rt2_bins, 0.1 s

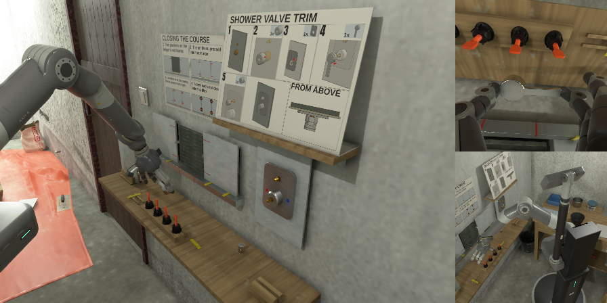R 366 641 141, 29 28 -92, -70 72 -1, 100, tips 0 -64 176, 30 95 176, 0 59 178, -30 99 174. Base. Camera 665 -517 749, -2 93 -37, 100 2 0

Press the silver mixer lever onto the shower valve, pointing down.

0 143 114 132 131 124 132 112 128 128 128 128 128 128 128 128 128 128 128 128 128 128 128
